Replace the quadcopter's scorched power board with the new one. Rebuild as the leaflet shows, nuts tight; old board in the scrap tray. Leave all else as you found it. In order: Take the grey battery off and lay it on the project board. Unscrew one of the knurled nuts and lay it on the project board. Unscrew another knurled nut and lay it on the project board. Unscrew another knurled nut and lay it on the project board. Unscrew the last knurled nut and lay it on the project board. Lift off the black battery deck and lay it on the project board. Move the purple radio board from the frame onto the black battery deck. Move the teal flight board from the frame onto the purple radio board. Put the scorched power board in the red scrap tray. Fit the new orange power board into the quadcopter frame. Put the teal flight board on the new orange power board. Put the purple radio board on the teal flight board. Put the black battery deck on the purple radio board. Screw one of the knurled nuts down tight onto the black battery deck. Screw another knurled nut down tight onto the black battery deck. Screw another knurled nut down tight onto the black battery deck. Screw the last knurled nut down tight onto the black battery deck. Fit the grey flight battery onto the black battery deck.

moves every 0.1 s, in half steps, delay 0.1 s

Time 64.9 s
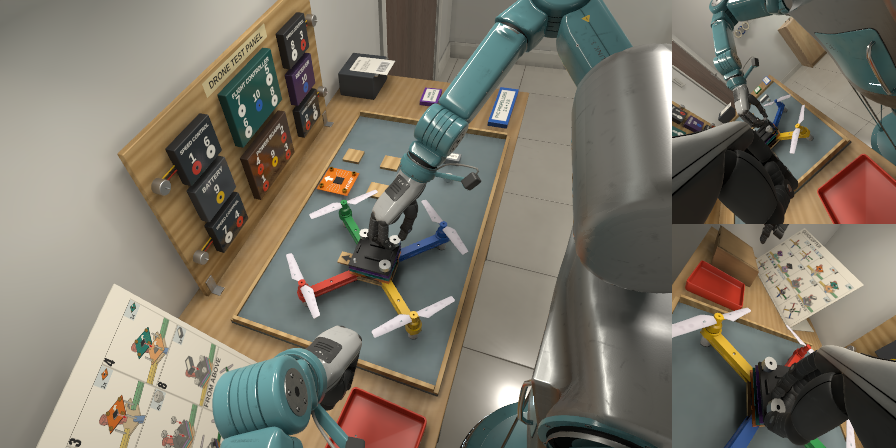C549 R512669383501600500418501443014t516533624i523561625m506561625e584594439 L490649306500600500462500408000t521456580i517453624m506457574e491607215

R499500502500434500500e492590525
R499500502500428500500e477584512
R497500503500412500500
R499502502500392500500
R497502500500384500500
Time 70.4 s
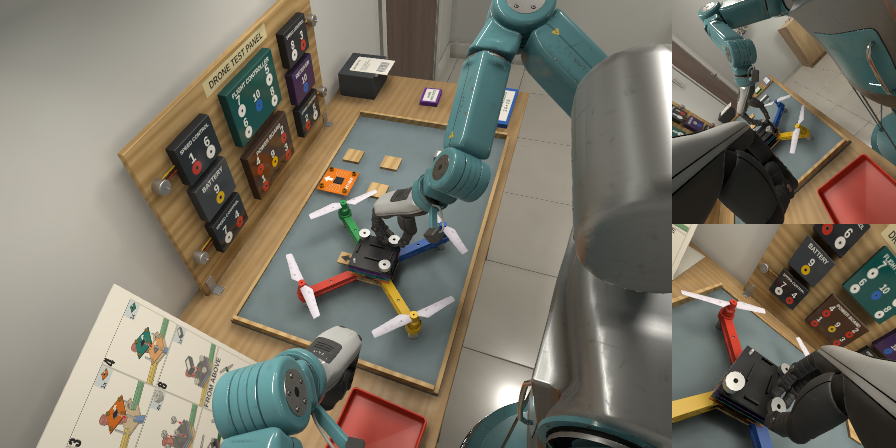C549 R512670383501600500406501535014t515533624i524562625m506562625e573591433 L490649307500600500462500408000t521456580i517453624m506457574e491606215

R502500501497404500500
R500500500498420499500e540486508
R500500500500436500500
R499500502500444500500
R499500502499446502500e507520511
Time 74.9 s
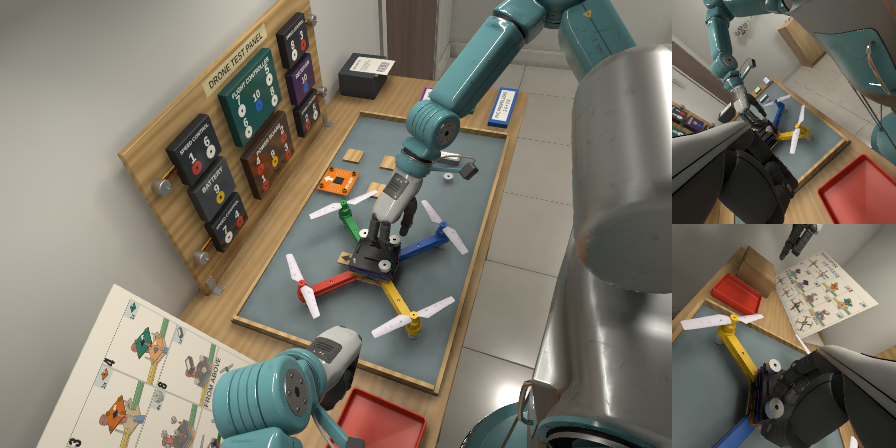C549 R512669384500600500419500442030t515525624i524569625m506569625e581580430 L490649306500600500462500408000t521456580i517453624m506457574e490607216

R501500498500536500500e503506505
R500500497500538500500e506534524
R498502499501558498500e501566540
R499500502500582500500e483576533
R496496502500600503500
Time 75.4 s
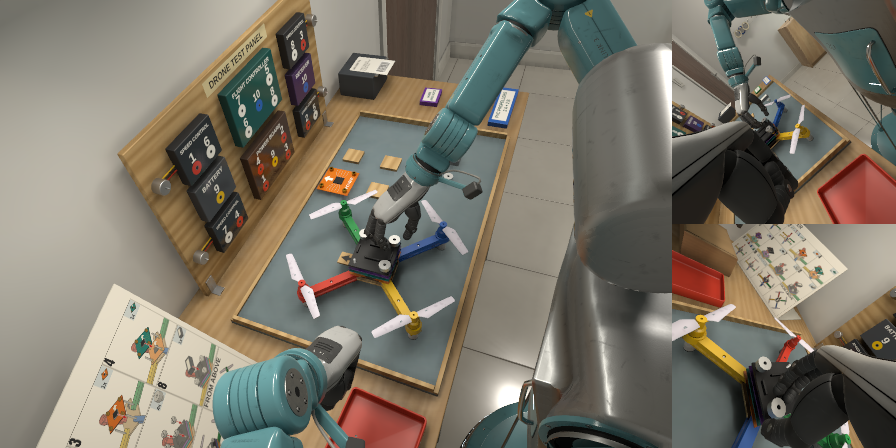C549 R512669383502600500402502482030t515525624i524569625m506569625e580590436 L490649307500600500462500408000t521456580i517453624m506457574e490607216

R497498500500610500500
R498500499500614500500e401482438
R498502499502614501500
R500502500503614500500t500505500i500495500m500496500e407494425
R500504500501614498500e421500429
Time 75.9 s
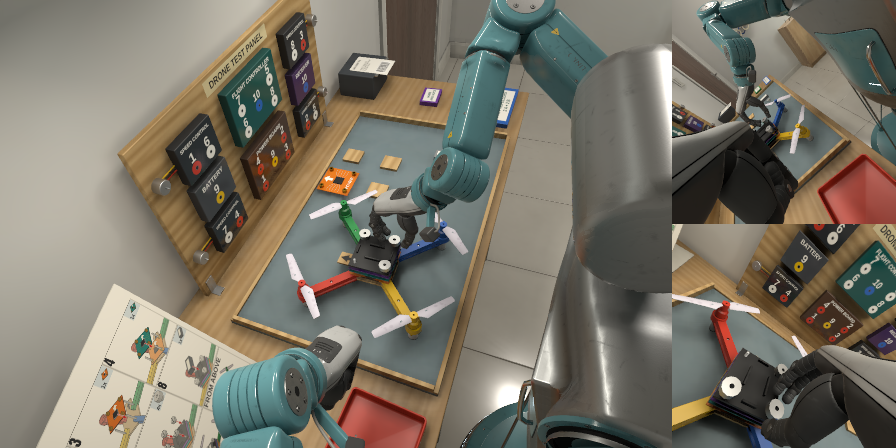C549 R512669383499600499425500567030t515525624i524569625m506569625e561589425 L490649307500600500462500408000t521456580i517453624m506457574e490607216

R500504500501614498500t500505500i500495500m500496500
R500504500501614498500t500505500i500494500m500496500
R500504500501590498500t500504500m500496500e464516462
R498502499500548500500t500500499i500499500m500501500
R500502500500492500500t502504498i499499499m500500499
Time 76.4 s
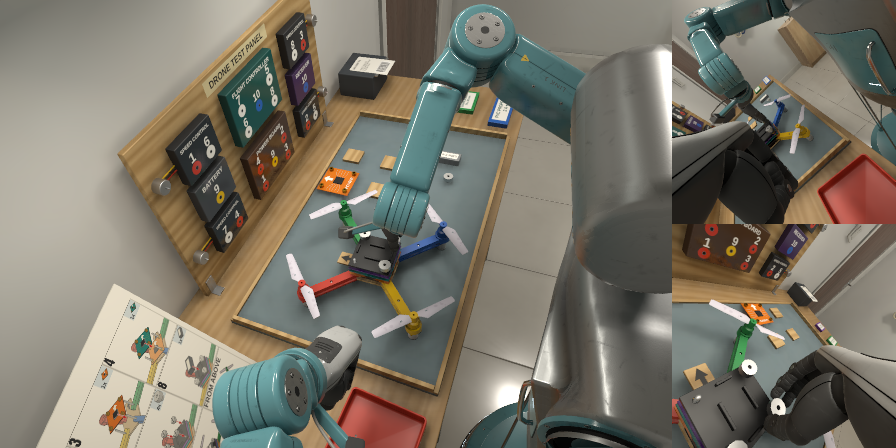C549 R511669383500600500519500598017t514531625i524562626m506563625e545593410 L490649306500600500462500408000t521456580i517453624m506457574e490607216

R502502501500434500500t502508497i499496498m500497498
R502500501500398500500t502511497i499495498m500495498
R502500501500388500500e554480551
R502500501500388500500t499510498i499495499
R502498501500386500500
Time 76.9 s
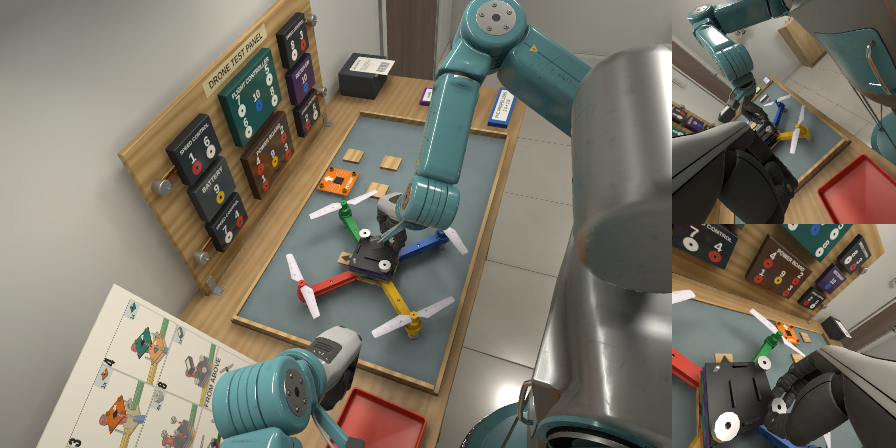C549 R512670383500600500450500587014t517532623i524561625m506562624e556589421 L490649306500600500462500408000t521456580i517453624m506457574e491607215

R500500503500386500500e595508577
R500500503499386502500
R500500503499392502500e597520558
R500500503499402502500
R500500503500410500500e552484512
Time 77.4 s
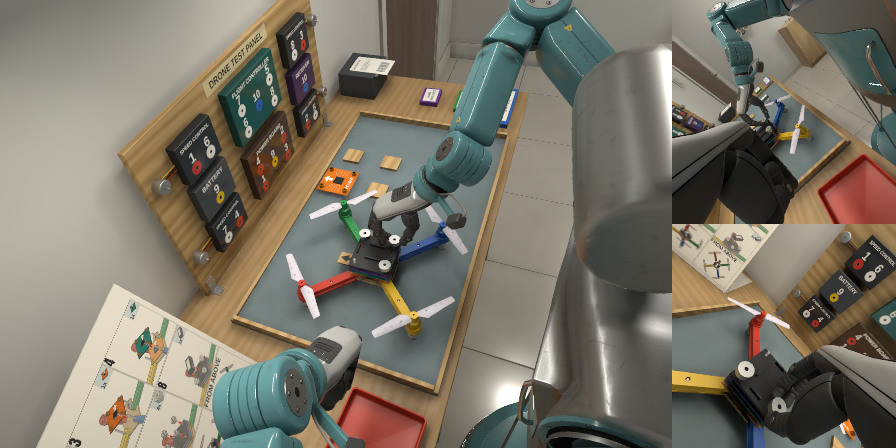C549 R512670383501600500401501512014t516533624i524561625m506562624e576592435 L490649307500600500462500408000t521456580i517453624m506457574e491607215

R500500503500424500500
R499500502499438502500
R497500503499444502500e508516509
R497500503500444500500e505558525
R496500502500438500500t498509497m500495499e500586531 Le500498500
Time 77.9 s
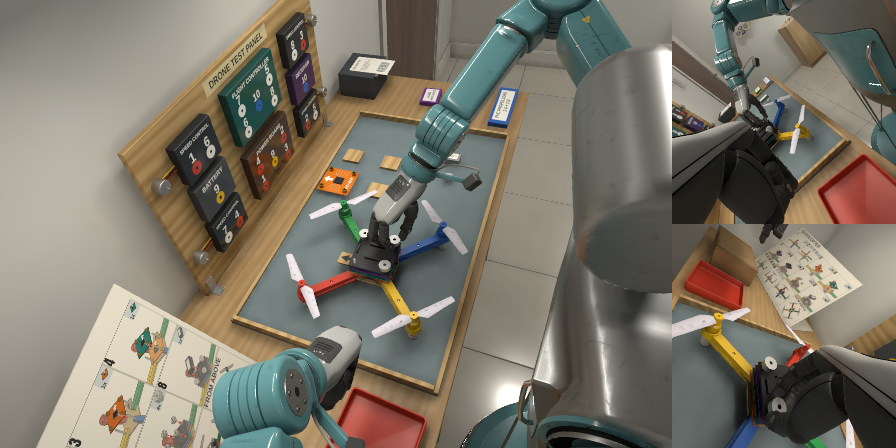C549 R512670383500600500418500443014t516533624i524561625m506562624e584595439 L490649306500600500462500408000t521456580i517453624m506457574e490607216

R496500502500430500500e489596525
R497500503500424500500e476592514
R497500503500412500500
R497500503500398500500
R499500502500388500500
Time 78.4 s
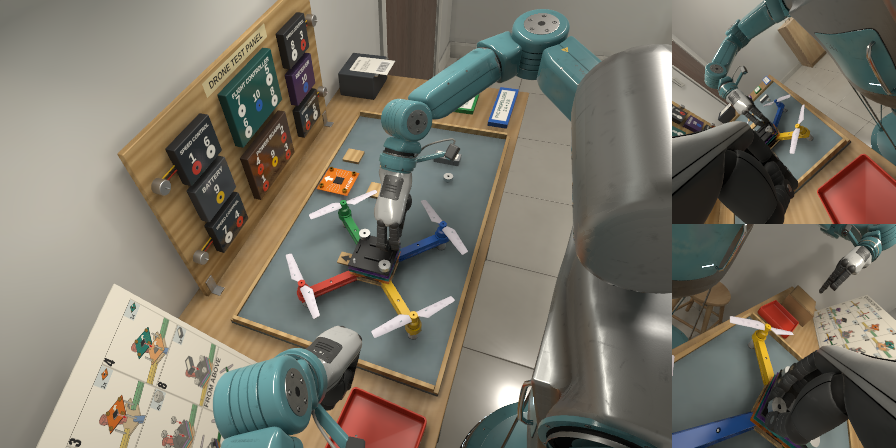C549 R512669384500600500476500403014t515533624i524561625m506562625e574614440 L490649307500600500462500408000t521456580i517453624m506457574e490607215

R497500500500386500500e408516454
R498500499500386500500
R498500499500386500500e414494438
R498500499501386498500
R498500499503386500500e432488435
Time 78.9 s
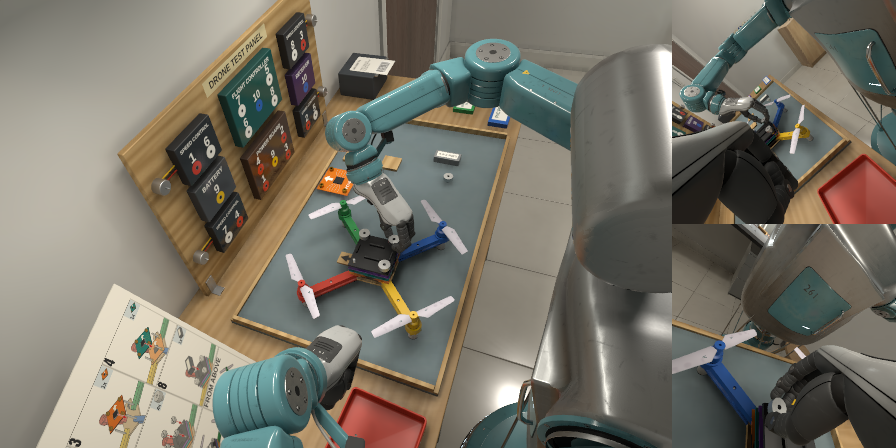C549 R511669384499600499564499423014t515533624i524561625m506562625e556616430 L490649307500600500462500408000t521456580i517453624m506457574e490607216

R500500497503386500500e445460435
R500500497503388500500e458440438
R500498497503424500500e475454458
R500494500503468500500
R500492503e499486494
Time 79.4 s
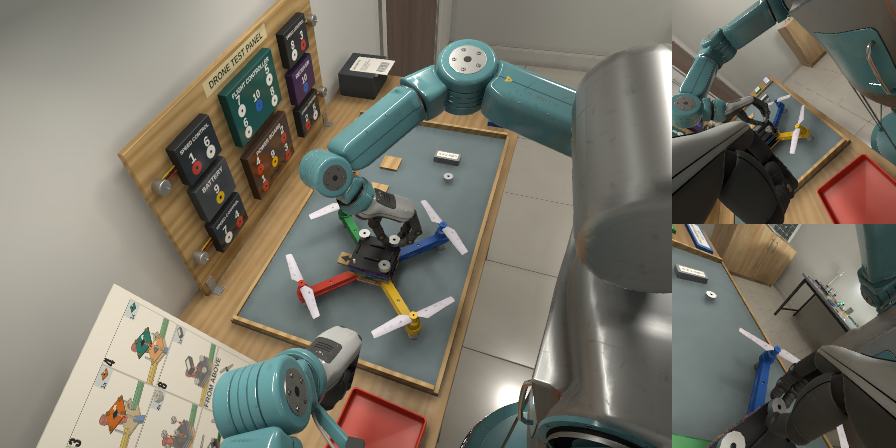C549 R511669383500600499600500507014t514533624i524561625m507562625e543607415 L490649306500600500462500408000t521456580i517453624m506457574e490607216

R500488500e501486496
R500484500e501490498
R500484500m499494497e503490500
R499490502
R500496500
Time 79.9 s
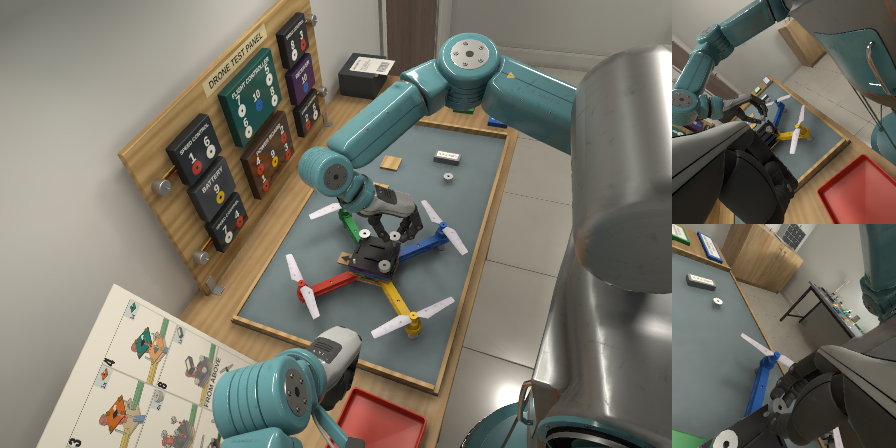C549 R511666383500600500599500510014t513533624i524561625m506562625e543604414 L490649307500600500462500408000t521456580i517453624m506457574e490607215

Rt500505499i500498499m500496498
hold
hold
R505490509500514500500m500497499
R512480520500532500500
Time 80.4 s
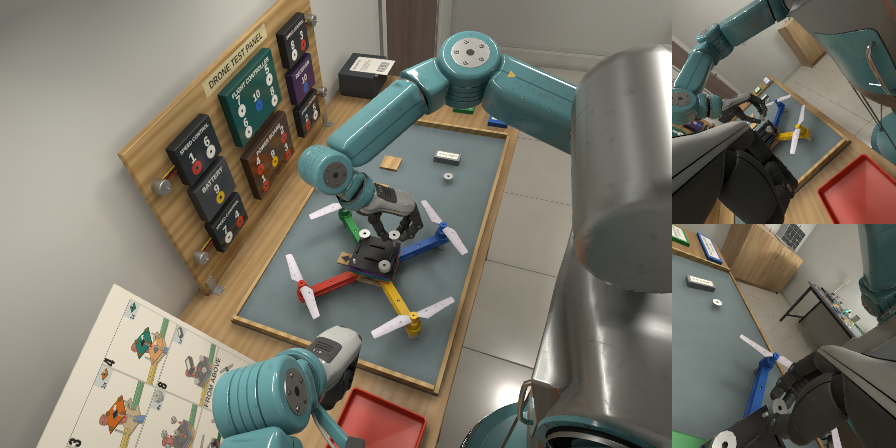C549 R511665383500600500600500509014t513532624i524560625m506562624e544603415 L490649306500600500462500408000t521456580i517453624m506457574e490607215

R521482534500560500500e544490547
R530490548500584500500t501507498m500496498e563496565
R535496555500596500500e586500577
R538500558500600500500t501509497i499497499m500495498e598504576
R538500558498602499500t501510497i499496499m500494498e608504570
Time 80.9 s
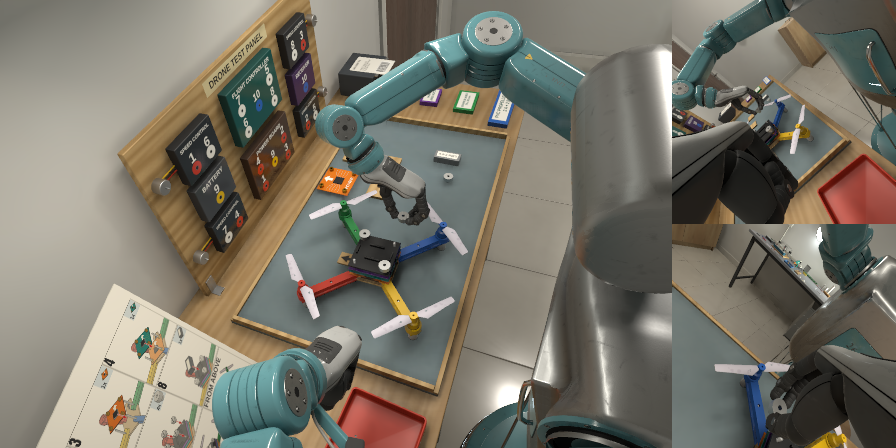C549 R517662393500600500588500452014t514532624i524560625m506562624e557602428 L490649307500600500462500408000t521456580i517453624m506457574e490607215

R535500558498602499500i499495499e615504559
R535500558500600500500e625506550
R536500556500600500500e631510539
R538500558500600500500e635518529
R538500558500600500500e636528515
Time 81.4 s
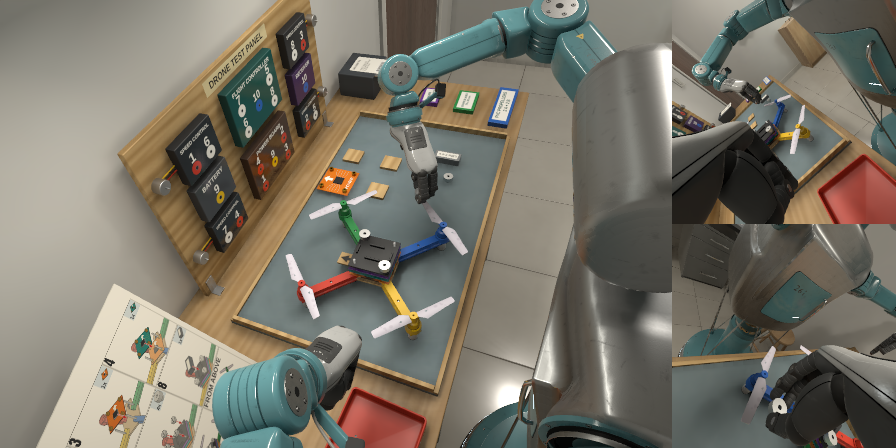C549 R528662410500600500502500400013t514533624i524560625m506562624e597605444 L490649307500600500462500408000t521456580i517453624m506457574e491606215

R536500556500600500500 Le499504502
R536502556498600499500
R535510558498600499500
R535522555500598500500
R528556539500572500500
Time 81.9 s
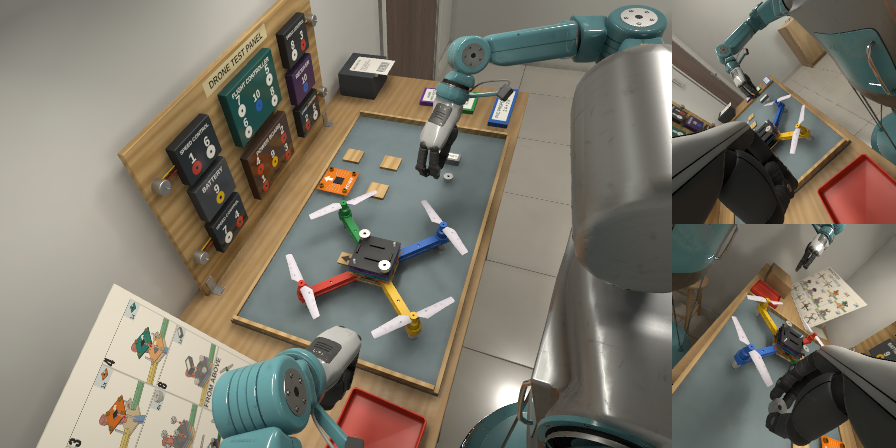C549 R538664426500600500421500439013t514533624i524560625m506562624e629619441 L490649307500600500462500408000t521456580i517453624m506457574e490607215

R512592520500538500500
R504598508
R502580501501502498500
R501554498
R500532500500500500500t501508498i499496499
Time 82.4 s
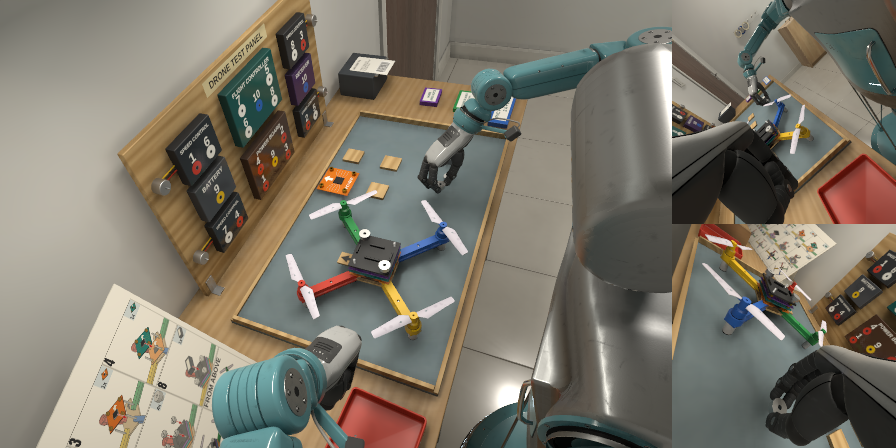C549 R541683430500600500408500462013t514533624i524560625m506562624e632623440 L490649307500600500462500408000t521456580i517453624m506457574e490607215

R500514500t500503499i500498499m500498499
Rt500499500i500501500m500501500
Rt500499500
Rt500499500i500502500m500502500
Rt500498500i500503500m500502500
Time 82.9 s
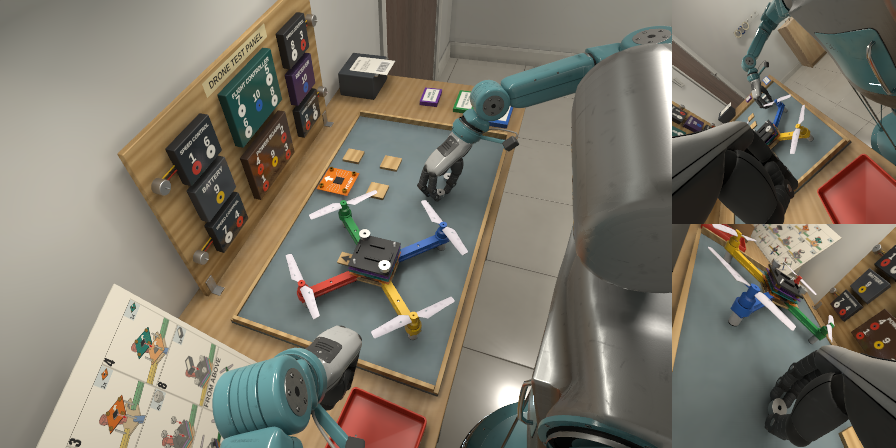C549 R541688430500600500408500462016t514531624i524561625m506563624e631623440 L490649307500600500462500408000t521456580i517453624m506457574e490607216

Rt500496500i500506500m500505500
Rt501493500i500508500m500508500
Rm500505500
Rm500502501
Ri499501500
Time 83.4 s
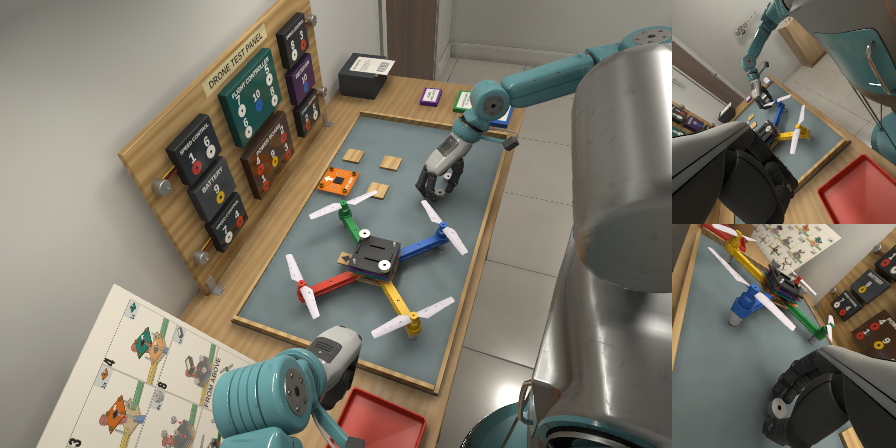C549 R541688430500600500408500462031t515524624i524569625m506570624e631623440 L490649307500600500462500408000t521456580i517453624m506457574e490607216

hold
Rm501500500
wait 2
R500472500
R500442500
R500422500
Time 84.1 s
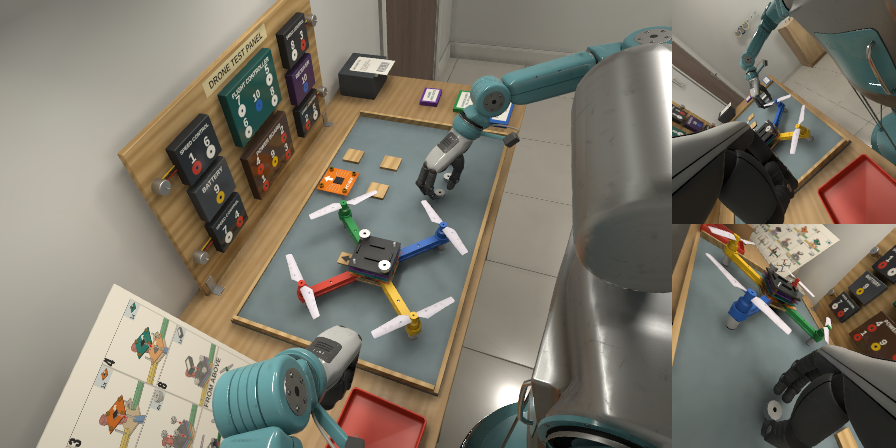C549 R541683430500600500408500462032t515524624i524570625m507570625e632623440 L490649307500600500462500408000t521456580i517453624m506457574e490607216

R497416497500504500500
R479422482500524500500
R457438464500546500500
R446464452501560498500
R446488447498566499500
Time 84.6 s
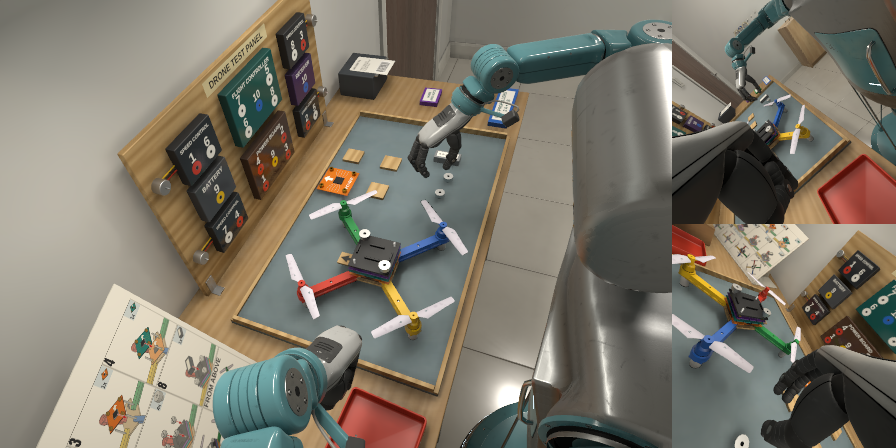C549 R535664425500600501401500484032t515524624i524570625m507570625e631620441 L490649307500600500462500408000t521456580i517453624m506457574e490607216

R445498444499568502500
R446500439499570502500
R449502434499574502500
R452502429499578502500
R455502420500586503500
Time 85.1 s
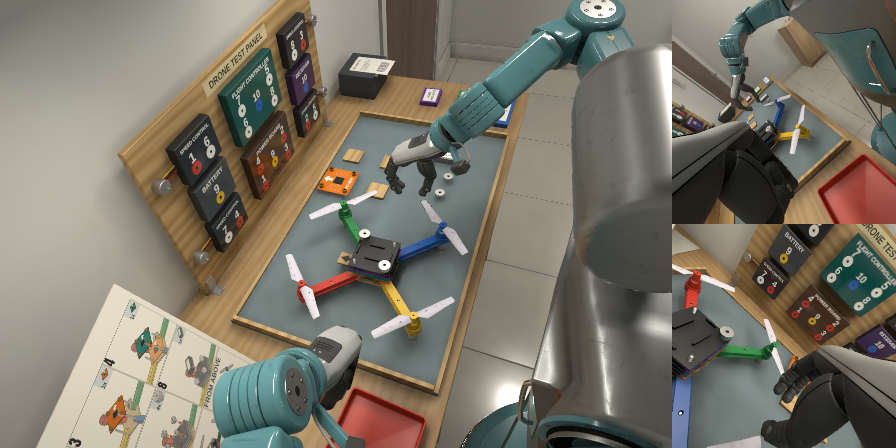C549 R521664409501600500412501547032t515524624i523570625m507570625e602608445 L490649307500600500462500408000t521456580i517453624m506457574e490607216

R457502412500592503500
R459502403500596500500e309476395
R464502394500602500500e332466365
R469502393500598500500e370446347
R473502402502590501500e413440349 Le500502500
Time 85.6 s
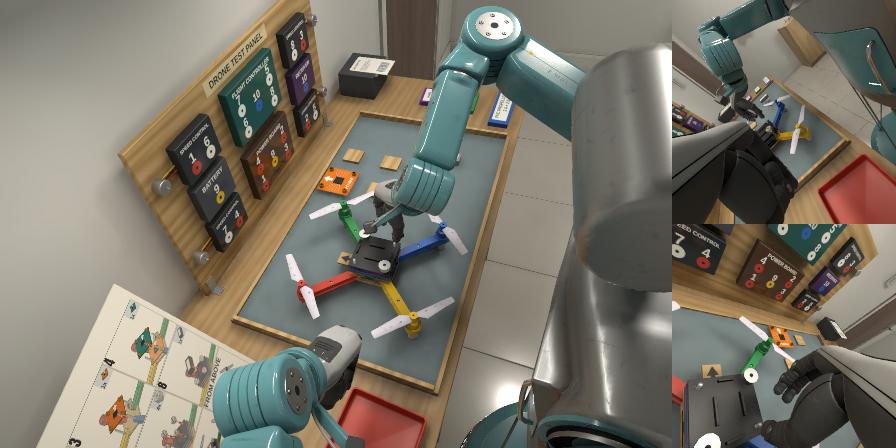C549 R509665381501600500489500599032t515524624i523570625m507570625e547595414 L490649307500600500462500408000t521456580i517453624m506457574e490607216

R481502426502570501500e450454382
R487500453500546500500e471484426
R494500476497522500500
hold
R498500499500500500500
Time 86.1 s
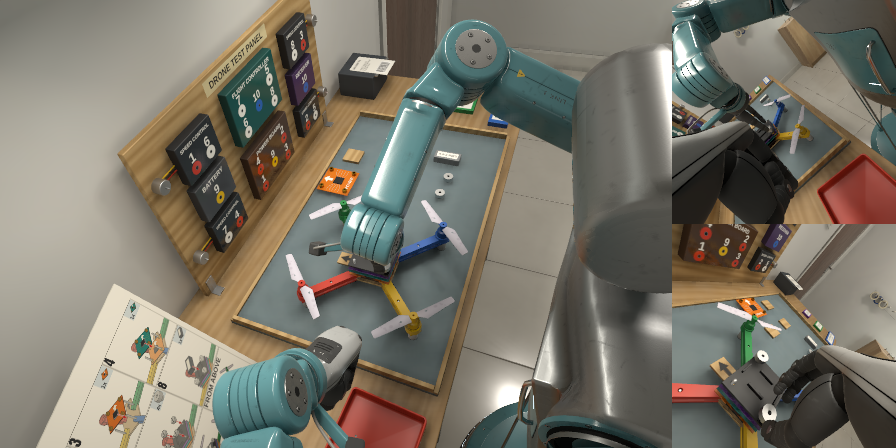C549 R506665369500600500527500596032t515524624i523570625m507570625e539590397 L490649307500600500462500408000t521456580i517453624m506457574e490607216

R500500500
Rt500501500i500499500m500499500
R503508500t501502500
R503518500t500500501i501500500
R501522498t500502500i500499500m500499500
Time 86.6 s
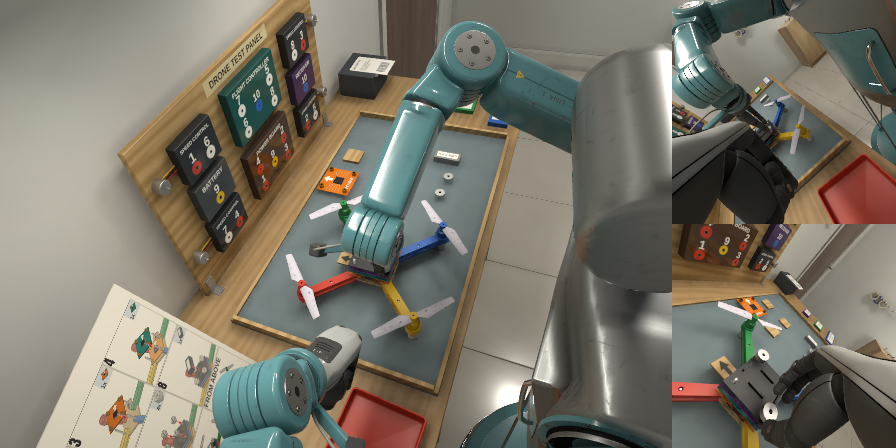C549 R506667369500600500527500596030t515525624i524569625m507569625e538591397 L490649307500600500462500408000t521456580i517453624m506457574e490607215

R500520500t500500501i500500501
R500514500t500505500i500496500m500495500
Rt500505500i500495500
R500500500t500506500i500494500m500495500
Rt500505500i500495500m500495500
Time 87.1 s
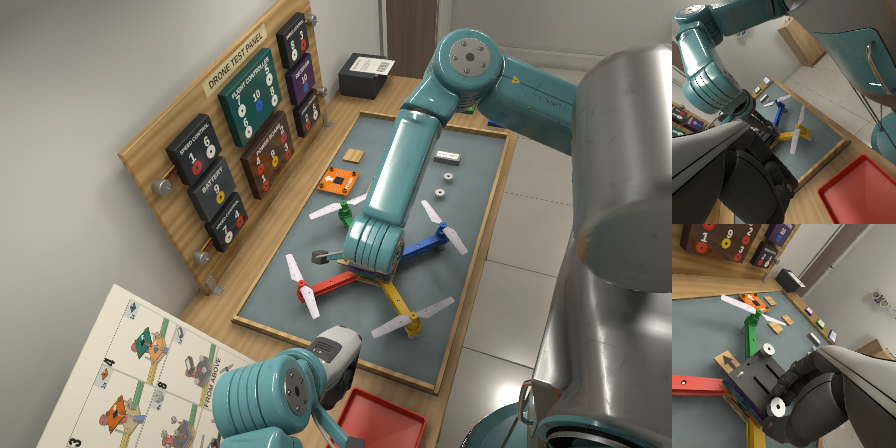C549 R506670369500600500527500596022t515529625i524565625m507565625e537593396 L490649307500600500462500408000t521456580i517453624m506457574e490607215

Rt500501500i500499500m500499500
Rt500505498i500497499m499497499
Rt501510497i499496498m499496498
R500500500500496500500t501512496i499494498m499494498
R500500500500462500500m500495498
R502498501500416500500
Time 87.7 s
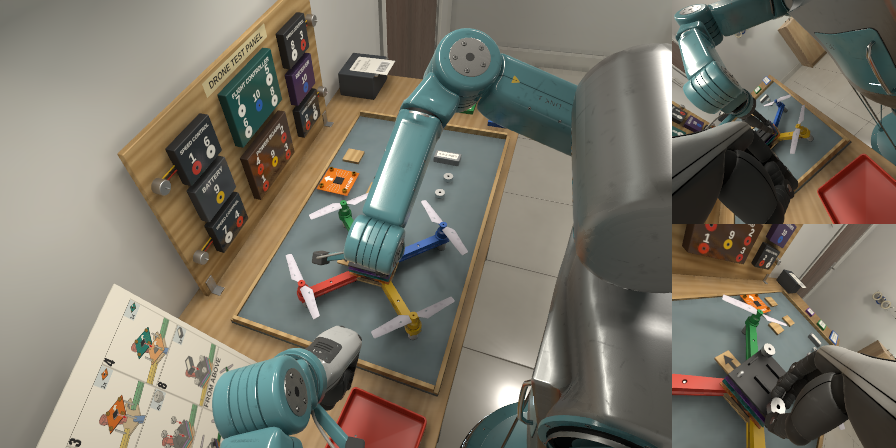C549 R506670369500600500516500599014t515533624i524562625m506561625e538592397 L490649306500600500462500408000t521456580i517453624m506457574e490607215

R502498501500390500500e533470541
R500498500500384500500
R500498500500384500500e551480566
R500498500499384502500
R502498501500384500500e573502590
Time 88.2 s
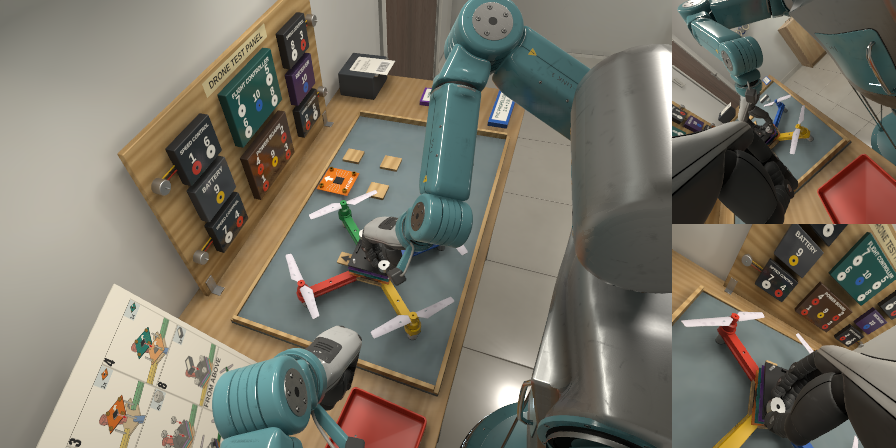C549 R506670369500600500421500562014t516533624i524563625m506561625e550587413 L490649307500600500462500408000t521456580i517453624m506457574e490607215

R502498501500384500500e582508586
R500500500500390500500
R500500500498398499500e565504550
R499500502498412499500t499509497i499494498
R500498500500432500500
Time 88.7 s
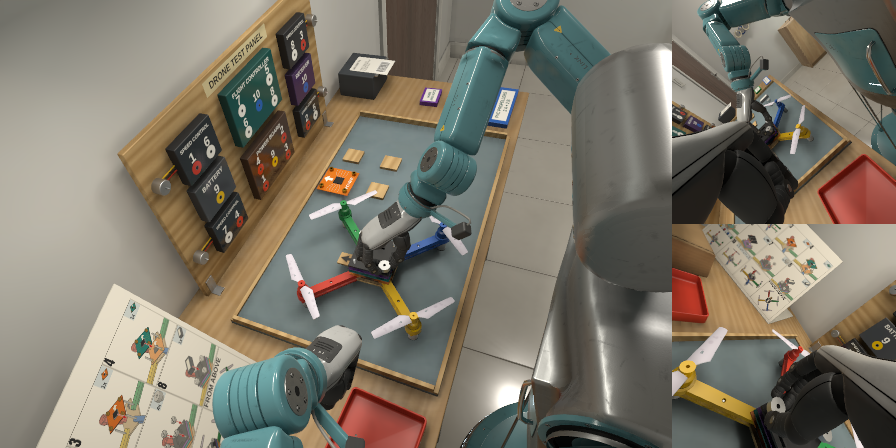C549 R506670369500600500405501470014t516533624i524563625m506561625e568588429 L490649307500600500462500408000t521456580i517453624m506457574e490607215

R500498500500446500500e510464485
R500500500500452500500e501470483
R499498502502454501500e502510507
R497498500500450500500e507566542
R497500500500442500500e502604551 Le500500500
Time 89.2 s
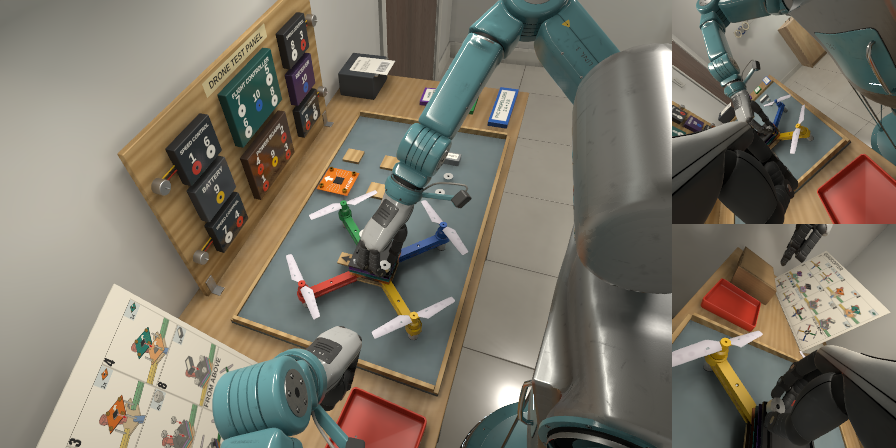C549 R506670369500600501428501430014t516533624i524562625m506561625e570590431 L490649306500600500462500408000t521456580i517453624m506457574e490607215

R500500500500436500500e497612541
R500498500500432500500e488604524
R502500501500418500500e464592499
R499500502500398500500
R497500500500386500500
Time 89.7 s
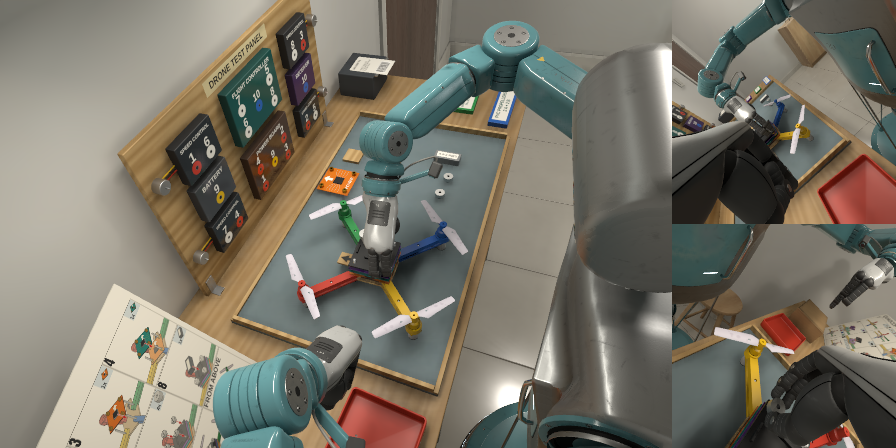C549 R506670370500600500493500400014t516533623i524562625m506561625e562615434 L490649307500600500462500408000t521456580i517453624m506457574e490607215

R498498499502382501500e415518437
R498498499502382501500
R498500499502382501500e423492420
R500500497503382500500t498510498
R500498497504382501500e445482420
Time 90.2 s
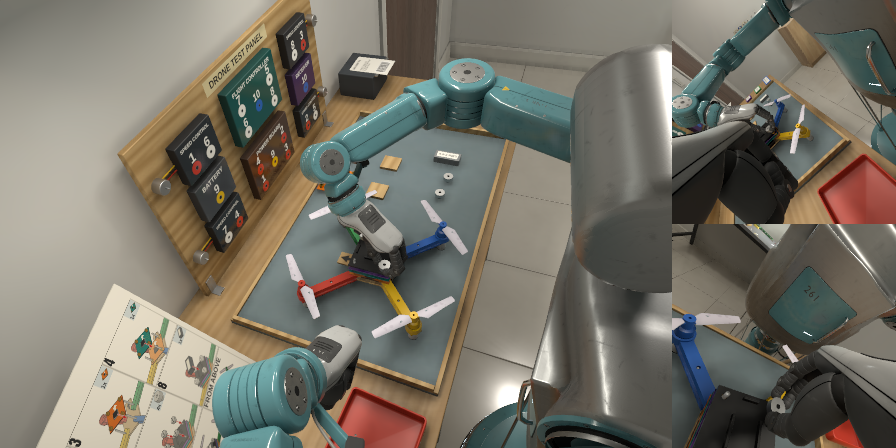C549 R506670369500600499585500447014t515532624i524562625m506561624e542618416 L490649307500600500462500408000t521456580i517453624m506457574e490607216

R498498499503382503500e455462426
R498500499503384503500t499509497i499495499m500497499e469444435
R500500500504416501500t500503499i500498500m500498500
R500498500503460500500t500499500i500501500m500500499
R500498503503524500500t500498500m500501500e505496507
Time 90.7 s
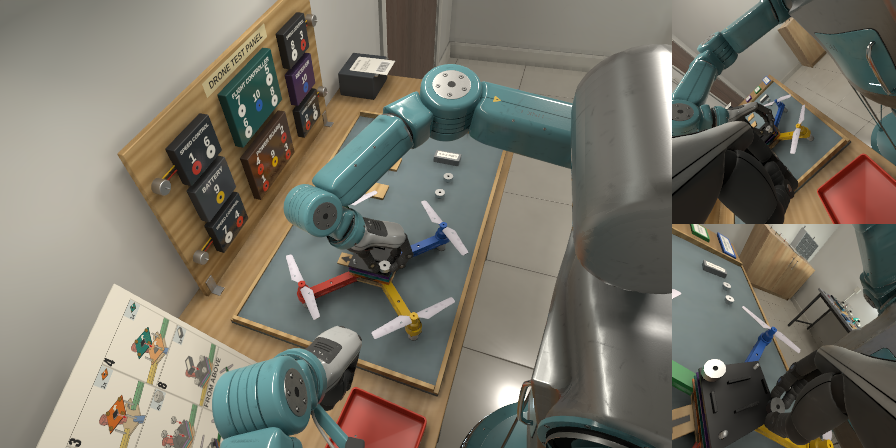C549 R506669369500600499597500525015t515532624i524563625m506561625e535610403 L490649306500600500462500408000t521456580i517453624m506457574e490607216

R499498504503582503500t500498500i500502500m500502500
R499498504502610501500t500498500i500502500m500503500e529502553
R500498503500618500500t501495500i500505500m500505500
R500498503500620500500m500506500e554496576
R500500503500618500500t500496500
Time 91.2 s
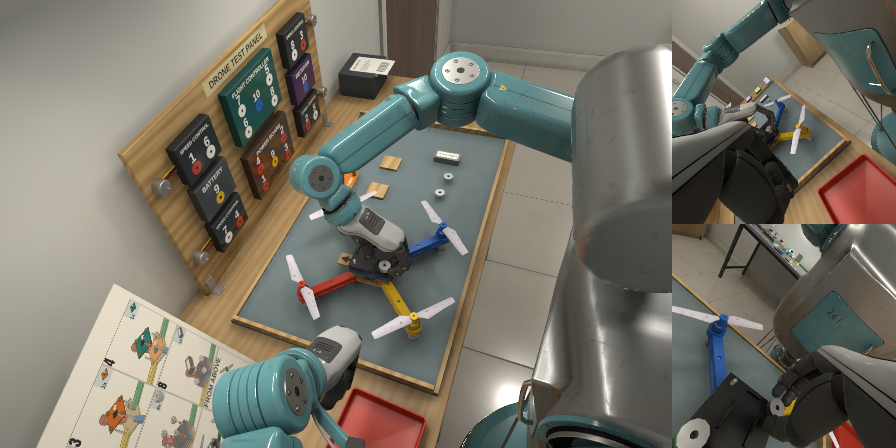C549 R506669369500600500585500447024t515528624i524566625m506566625e540611412 L490649307500600500462500408000t521456580i517453624m506457574e490607215

R500500503500618500500m500502500e572486576
R502500501499618502500t500499500i500501500
R502500501500620503500t500499500e586460559
R503500500499618502500
R503498500499604502500e561430517 Le501498498
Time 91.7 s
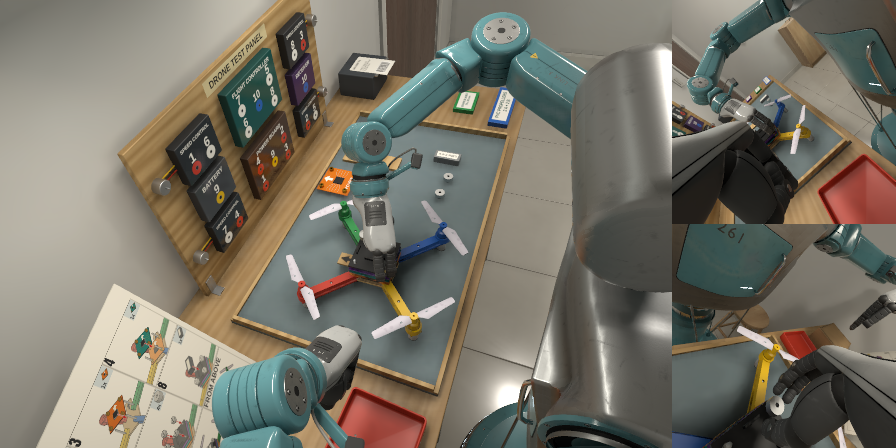C549 R506669370500600501490501400029t515525624i524569625m506569625e560606431 L490649307500600500462500408000t521456580i517453624m506457574e491607215

R501500498499588502500
R500498497499580502500e517386454
R503498497497558500500
R503498500497534500500
R500500500500520500500
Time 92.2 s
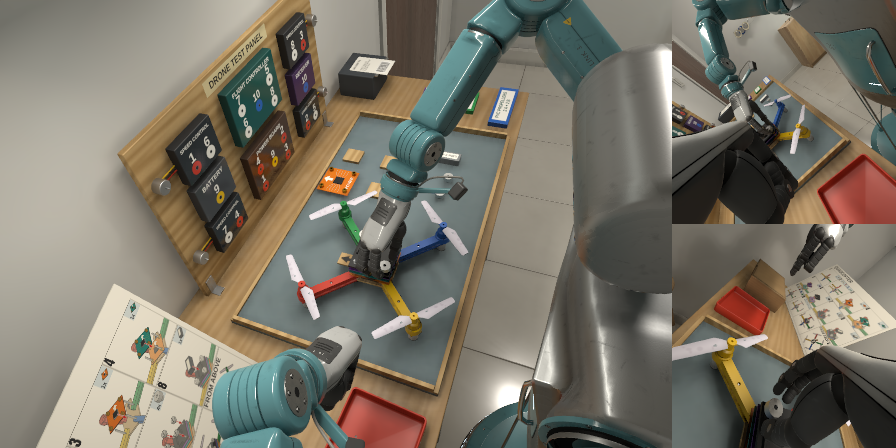C549 R506669369500600500427500432030t515525624i524569625m506569625e568579423 L490649306500600500462500408000t521456580i517453624m506457574e490607216

R500500500500518500500
R503500500501518498500e494466461
R503500500501516498500e499490489
R501502498500516500500
R498500499499518502500
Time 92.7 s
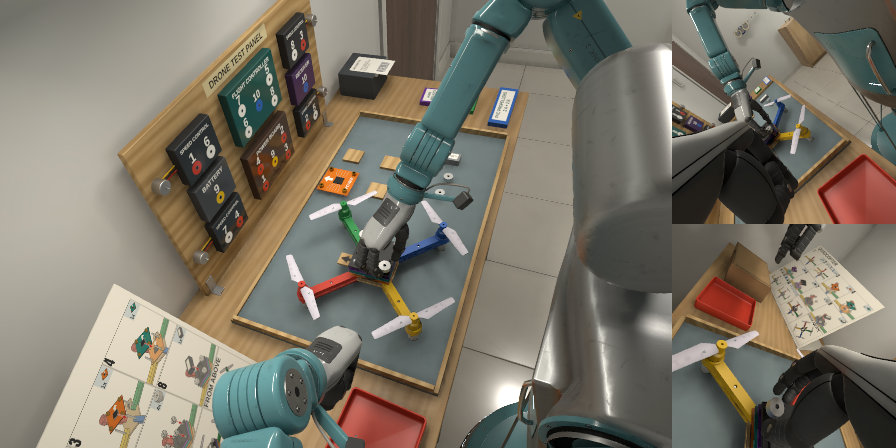C549 R507669369500600501417501444030t515525624i524569625m506569625e567573417 L490649307500600500462500408000t521456580i517453624m506457574e491606216

R497498500499518502500
R499498502500518500500e507530529
R500500500500518500500
R500500500500518500500
R499498502500516500500
